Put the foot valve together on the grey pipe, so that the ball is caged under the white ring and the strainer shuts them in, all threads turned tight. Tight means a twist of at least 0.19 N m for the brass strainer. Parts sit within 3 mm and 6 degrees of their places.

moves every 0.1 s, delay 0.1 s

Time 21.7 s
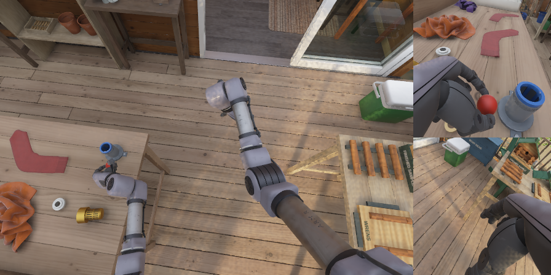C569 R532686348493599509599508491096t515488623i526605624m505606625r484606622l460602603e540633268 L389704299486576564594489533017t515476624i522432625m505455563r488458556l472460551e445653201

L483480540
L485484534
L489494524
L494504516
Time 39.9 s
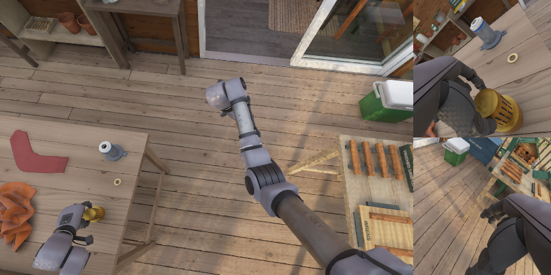C569 R533687348493599509599508491096t515488623i526605624m505606625r484606622l460602603e540632268 L379701246488599499523502403025t514482624i523428625m505455563r488457555l472460551e398617150

L501460523500485498500
L501461533501478499500
L501463540502473500500
L502465546502469500500
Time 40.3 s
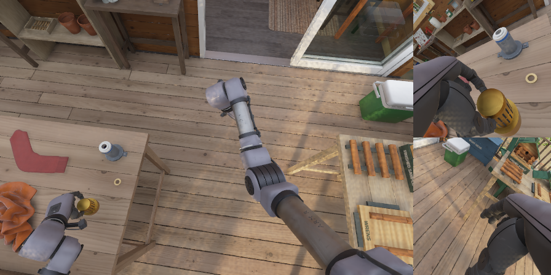C569 R532687348493599509599508491096t515488623i526605624m505606625r484606622l460602603e540633268 L379685258491600497549502413025t514481624i523428625m505455563r488457555l472460551e396621157

L502472548502467499500
L502480551502466499500
L503489551502466499500
L504495553502465499500
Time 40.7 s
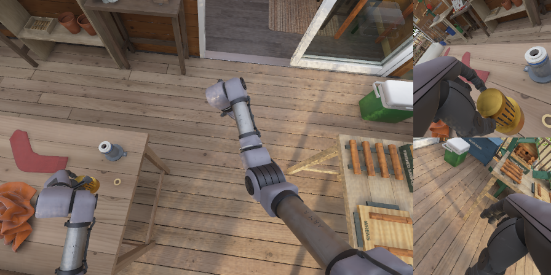C569 R533686348493599509599508491096t515488623i526605624m505606625r484606622l460602603e540633268 L380677278495600497584503446025t514481624i523428625m505455563r488457555l472460551e419647188

L504499552501465499500
L503500552501465499500
L503499552502466500500
L503499551502467500500
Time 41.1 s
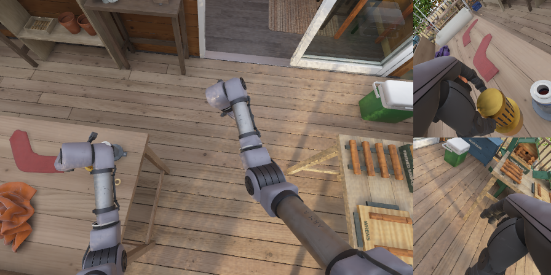C569 R533686348493599509599508491096t515488623i526605624m505606625r484606622l460602603e540633268 L381677299498600498600502493025t514481624i523428625m505455563r488457555l472460551e433648223

L504498547502470499500
L503498539501475499500
L501501526501482500500
L500506516501489500500
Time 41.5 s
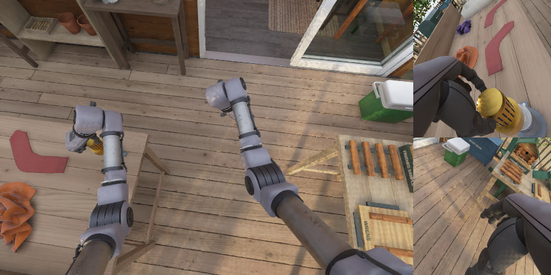C569 R533686348493599509599508491096t515488623i526605624m505606625r484606622l460602603e540633268 L382677315499600499595501530025t514481624i523428625m505455563r488457555l472460551e436636247

L501507508501495500500
Lt504483497
L500500501
L499499500500500500500
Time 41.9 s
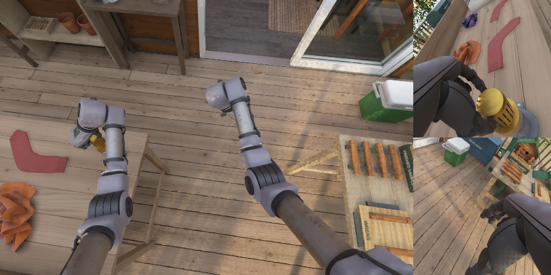C569 R533687348493599509599508491096t515488623i526605624m505606625r484606622l460602603e540633268 L382679317499600500594501534025t515481624i523428625m505455563r488457555l472460551e436634250

hold
hold
hold
L500499497506500502500
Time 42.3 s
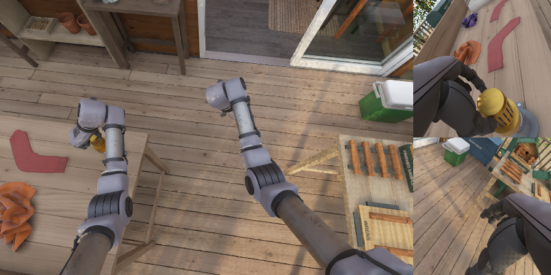C569 R533687348493599509599508491096t515488623i526605624m505606625r484606622l460602603e540633268 L382679317500600499594501534025t515481624i523428625m505455563r488457555l472460551e436634250

L501500493512500504500
L502501490514500505500
L501500492512500505500
L500498496507500503500
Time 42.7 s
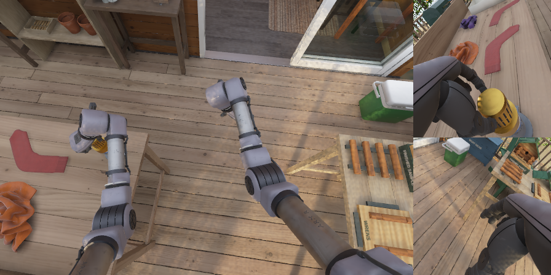C569 R533687348493599509599508491096t515488623i526605624m505606625r484606622l460602603e540632268 L382680315493598516594501534025t515481624i523428625m505455563r488457555l472460551e438641239

L500498499503500501500
hold
hold
L499500500
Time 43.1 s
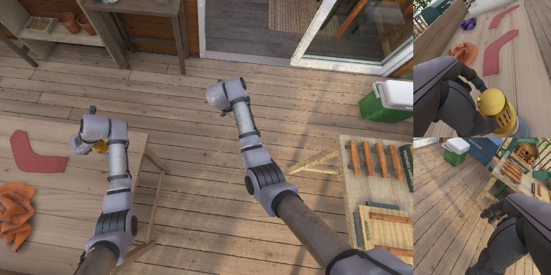C569 R533686348493599509599508491096t515488623i526605624m505606625r484606622l460602603e540633268 L382680314492598519594501534025t515481624i523428625m505455563r488457555l472460551e438642238

L499501501
L499503502
L500504502
L500505502
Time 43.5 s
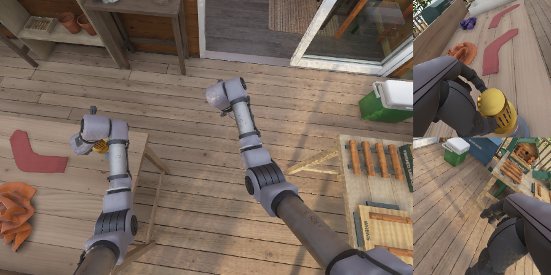C569 R533686348493599509599508491096t515488623i526605624m505606625r484606622l460602603e540633268 L382681315493598519594501534025t515481624i523428625m505455563r488457555l472460551e438642238

L499505501
L499505501
L499504500
L500504500
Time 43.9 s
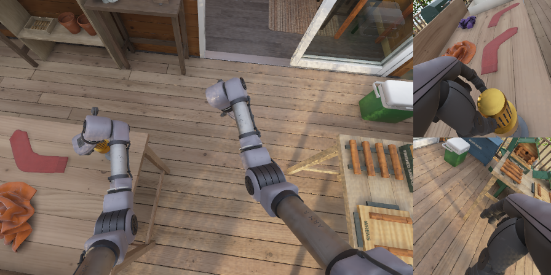C569 R533687348493599509599508491096t515488623i526605624m505606625r484606622l460602603e540633268 L382684315492598519594501534025t515481624i523428625m505455563r488457555l472460551e438642238

L500504499
L500504499
L500504499
L500505499
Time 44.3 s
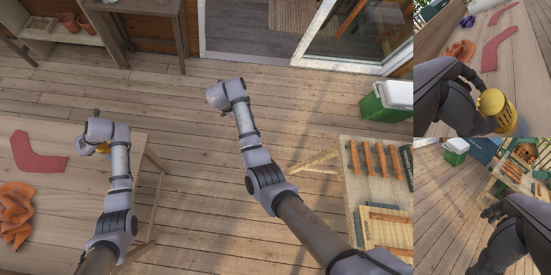C569 R533686348493599509599508491096t515488623i526605624m505606625r484606622l460602603e540633268 L382686315492598519594501534025t515481624i523428625m505455563r488457555l472460551e438642238

L500505500
L500505500
L499504500
L499504500
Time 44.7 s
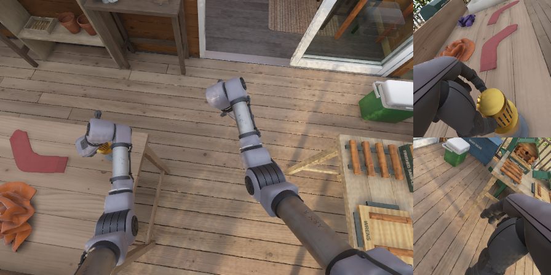C569 R533686348493599509599508491096t515488623i526605624m505606625r484606622l460602603e540632268 L382688315492598519594501534025t515481624i523428625m505455563r488457555l472460551e438642237

L500498500
L500498500
hold
hold
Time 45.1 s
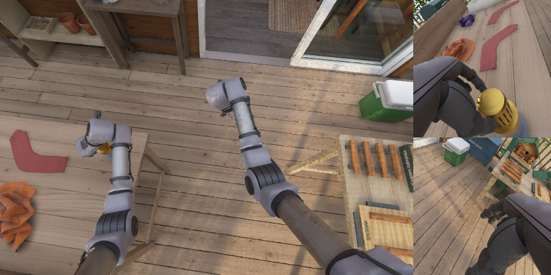C569 R533686348493599509599508491096t515488623i526605624m505606625r484606622l460602603e540632268 L382688315493598519594501534025t515481624i523428625m505455563r488457555l472460551e438642237

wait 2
L496499500500524500500
L492500501500547500500
L491499501500558500500
L491499503501560500500
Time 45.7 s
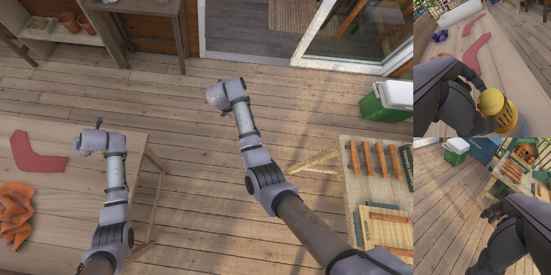C569 R533687347493599509599508491096t515488623i526605624m505606625r484606622l460602603e540632268 L380688315503598519599500484025t515482624i523429625m505455563r488457555l472460551e433647225

L493499505501561500500t502483497
L494499506501560500500
L496499508501558500500
L497500508501557500500
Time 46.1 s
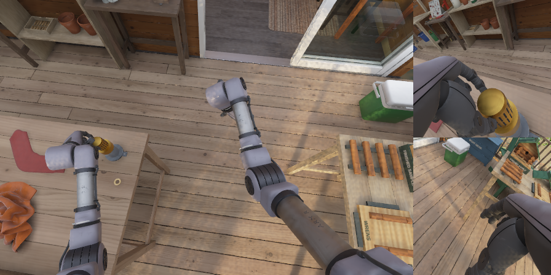C569 R532686348493599509599508491096t515488623i526605624m505606625r484606622l460602603e540633268 L379688317516598510552500415025t515482624i523429625m505455563r488457555l472460551e415644216

L499500508500557499500
L500499508500556499500
L501499507501549499500
L502499505501542499500
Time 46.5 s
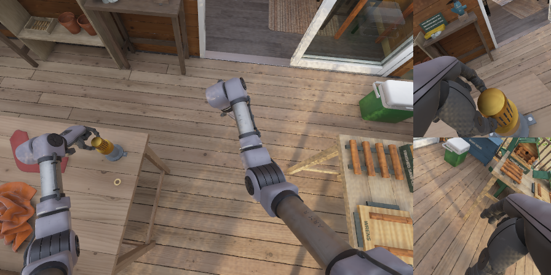C569 R533687348493599509599508491096t515488623i526605624m505606625r484606622l460602603e540633268 L379688319519598496479500402025t515482624i523429625m505455563r488457555l472460551e403632229

L502499504500537499500
L502500504500529500500t500490498i499509498
L502500502500517500500t500499500i500502500
L501500500499502500500t500501500i500499500
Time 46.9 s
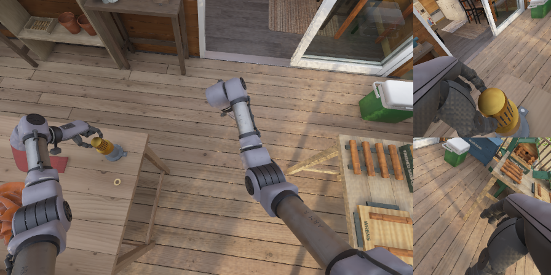C569 R533686348493599509599508491096t515488623i526605624m505606625r484606622l460602603e540633268 L379688320516598490444501417025t516482624i523428625m505455563r488457555l472460551e403622244

L499500498498485502500
L499501496498474503500t500501500i500499500
L501502495498470503500i500499500
L501502495497463503500t500505500i500497500
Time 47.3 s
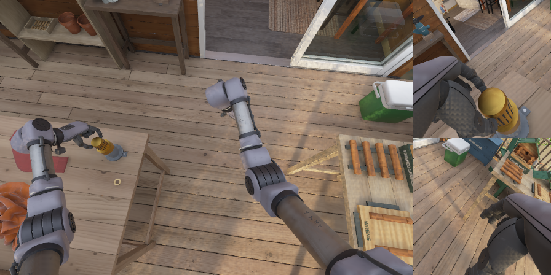C569 R533687348493599509599508491096t515488623i526605624m505606625r484606622l460602603e540632268 L379688319516598491469496405029t515484625i523425626m505455563r488457555l472460551e404630234

L501502495495454504500t500508500i501492500m500501505r500502504l500501503
L502502495494447503500t500506500m500502507r500501505l501502505
L502501496494446502500t500502500m500502507r500501505l501502506
L502500497493444501500i500499500m500500506r500501506l500501505
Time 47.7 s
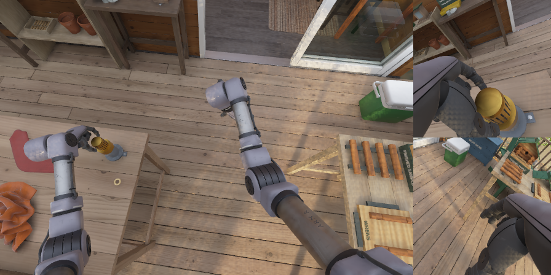C569 R533686348493599509599508491096t515488623i526605624m505606625r484606622l460602603e540632268 L379689318517598495539488408038t515490625i524418626m505457569r488458560l473462556e413641224

L502501497492445500500m500500505
L502502498492444499500r500501504l500500502
L502502498492446497500m500500502
L503501499493446496500
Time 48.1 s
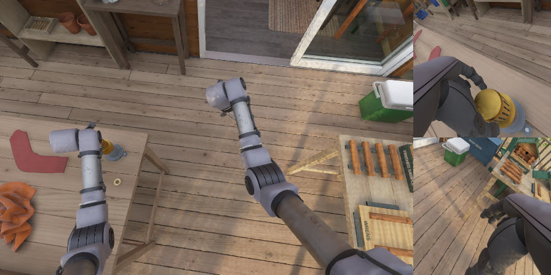C569 R533686348493599509599508491096t515488623i526605624m505606625r484606622l460602603e540633268 L380689316522597500591479464037t515490625i524418626m505457574r489460565l473462559e425642232

L503501499494445494500
L503501499495445493500
L502501499496444493500t500501500i500501500r500500501
L502501499498445495500t500497500i500504500
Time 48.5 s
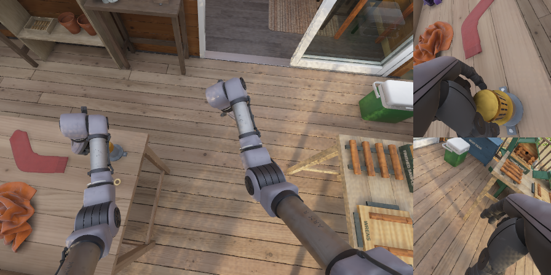C569 R533686348493599509599508491096t515488623i526605624m505606625r484606622l460602603e540633268 L381690317526595515587470540037t515490625i524418626m505457574r489460566l473462559e427635246

L504501498499446497500t499494500i499508500
L504500498499462499500t500490500i499510500
Lt500490500i499507500
L499500501500514500500t501499500i500504500
